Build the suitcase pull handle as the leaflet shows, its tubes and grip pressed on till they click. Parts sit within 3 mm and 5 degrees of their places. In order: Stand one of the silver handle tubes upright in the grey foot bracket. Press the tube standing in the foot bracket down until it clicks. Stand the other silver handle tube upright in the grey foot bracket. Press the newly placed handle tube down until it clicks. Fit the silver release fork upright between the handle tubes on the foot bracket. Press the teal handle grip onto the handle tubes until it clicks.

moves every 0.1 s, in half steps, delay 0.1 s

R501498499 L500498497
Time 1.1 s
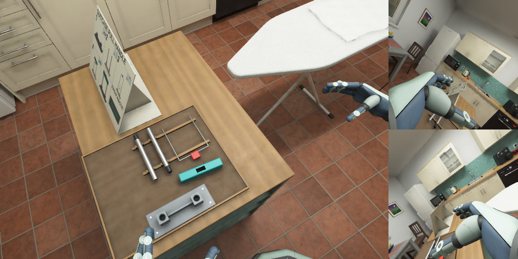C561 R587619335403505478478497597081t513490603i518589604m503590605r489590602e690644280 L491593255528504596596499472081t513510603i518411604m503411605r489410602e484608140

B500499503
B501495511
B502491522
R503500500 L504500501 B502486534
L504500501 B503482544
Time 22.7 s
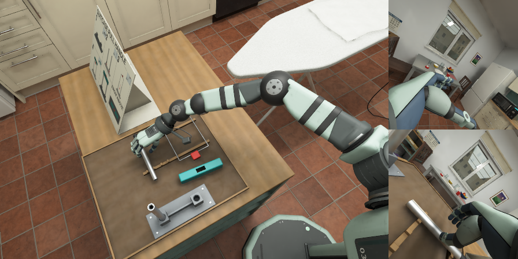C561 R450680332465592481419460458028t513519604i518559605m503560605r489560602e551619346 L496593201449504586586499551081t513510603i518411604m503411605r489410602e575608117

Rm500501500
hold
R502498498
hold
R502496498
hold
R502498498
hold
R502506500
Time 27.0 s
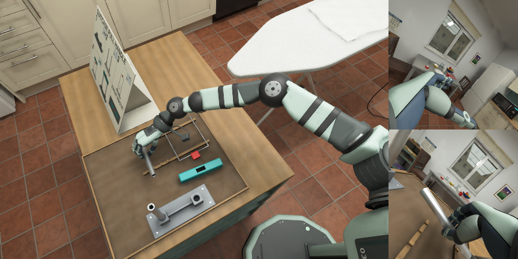C561 R451677329474591467416462462013t514526604i518552605m503551606r490550602e550619345 L496593201449504586586499551081t513510603i518411604m503411605r489410602e575608117

R526462482470494480500
R528464480472496478500
R528466478472496480500
R530468478470494480500
R532472476470494480500
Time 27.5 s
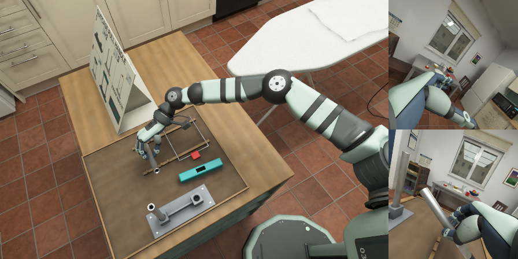C561 R458667323493582443411469467013t513525604i518552605m503551606r490550602e552619347 L496593201449504586586499551081t513510603i518411604m503411605r489410602e575608117

R532474476470494480500
R534478472470494478500i500497500m500496498
R536480472472496478500
R538482470472496480500
R542482468470494480500
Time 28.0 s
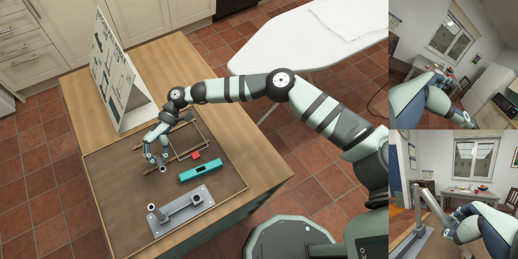C561 R467660315511562422407479470013t513525604i518552605m503551605r490550602e555621350 L496593201449504586586499551081t513510603i518411604m503411605r489410602e575608117

R542484466470494480500
R544488464470494478500
R546490464470496478500
R546492462470496480500
R548494460470494480500e528538514
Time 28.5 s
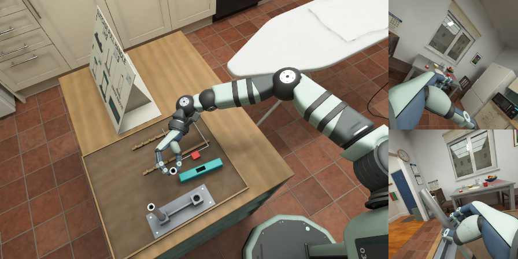C561 R479656305525534409405489470013t513525604i518552605m503551605r490550602e562626355 L496593201449504586586499551081t513510603i518411604m503411605r489410602e575608117

R548496460472494480500t498507499m501496498
R544498464474496482500
R540498466478496486500
R530500476484498490500
R520500484488498492500
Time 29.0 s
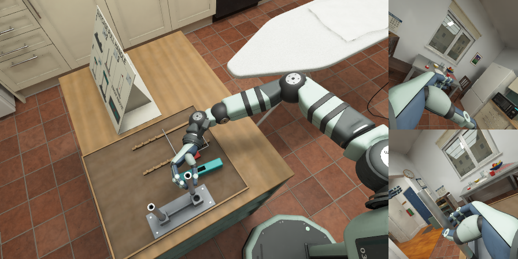C561 R491654295533506406406497467013t512525605i518551605m504550605r490550602e569634358 L496593201449504586586499551081t513510603i518411604m503411605r489410602e575608117

hold
hold
R502498500
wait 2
R502504500502500504500
R502510502502500506500
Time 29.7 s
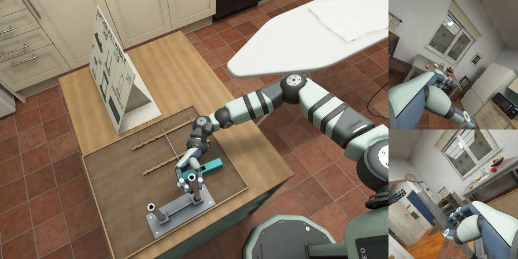C561 R493654293534499406406499466013t512525605i518551605m504551605r490550602e570636359 L496593201449504586586499551081t513510603i518411604m503411605r489410602e575608117

R502514502502500506500t500507498
R502518500502500506500
R502520500
R502518500
R502510500
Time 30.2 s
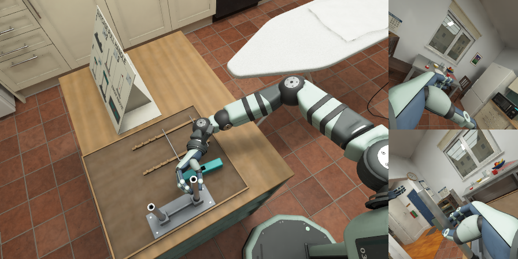C561 R493659293533503406406495466013t512525605i518551605m504551605r490550602e569638358 L496593201449504586586499551081t513510603i518411604m503411605r489410602e575608117

hold
hold
hold
R502510498
R502522498
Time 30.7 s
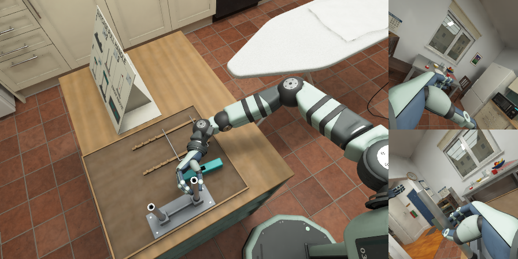C561 R493660293533503406406495466013t512525605i518551605m504551605r490550602e569638357 L496593201449504586586499551081t513510603i518411604m503411605r489410602e575608117

R502528500
R502524500t500505499i500498500m500497499
R504514500t500502500i500499500m500499500
R504504498t500499500i500501500m500501500r500501500
hold
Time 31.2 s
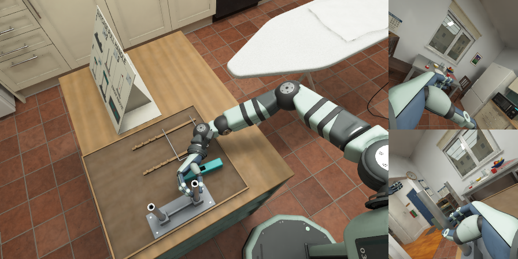C561 R493666293533503406406495466014t513524605i518552606m504551606r490550602e568641356 L496593201449504586586499551081t513510603i518411604m503411605r489410602e575608117

Rt500499500i500501500m500501500r500502500
Ri500501500m500501500
Rt500497500i500503500m500503500r500503500
Rt500495500i500506500m500506500r500507500
Rt500497500
hold
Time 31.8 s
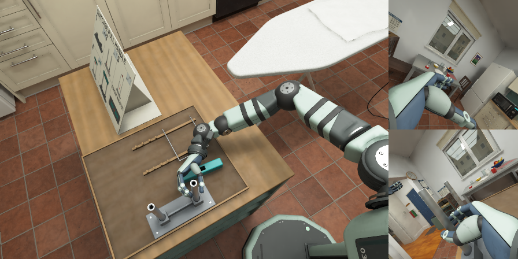C561 R493666293533503406406495466023t512520605i518556605m504556606r490556602e568641356 L496593201449504586586499551081t513510603i518411604m503411605r489410602e575608117

hold
hold
R502498500
R502494500504500504500t500497500i500503500m500504500r500504500
R502490500510500508500t500493500i500507500m500507500r500507500
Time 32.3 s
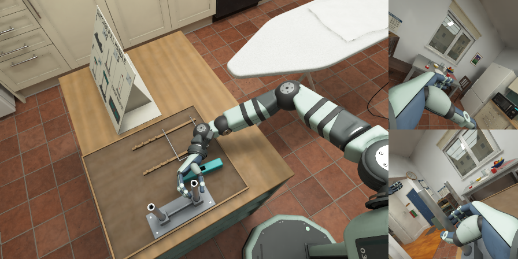C561 R493666293533503406406495466026t512520605i518559606m504558606r490559602e568641356 L496593201449504586586499551081t513510603i518411604m503411605r489410602e575608117

R502486500514500514500t500490500i500510500m500510500r500510500
R502480500518500520500t500488500i500511500m500511500r500511500
R502476500522498524500t500488500i500511500m500512500r500512500
R502474498526498524500t500488500i500511500m500512500r500512500
R502472498526498526500t500488500i499512500m500512500r500511500
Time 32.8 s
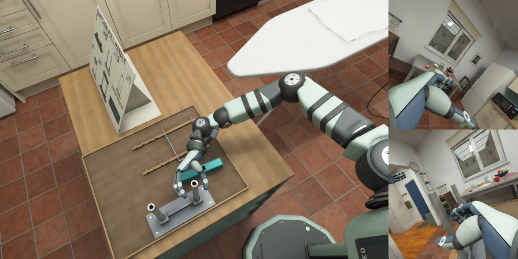C561 R493661293531527409408484464059t512504605i518575606m504575606r490576602e568631358 L496593201449504586586499551081t513510603i518411604m503411605r489410602e575608117

R502472498526498526500t500489499i499511499m500510499r500510500
R502474498526498526500
R502476498528498526500i500503500
R502476496528498526500
R504476494526498526500
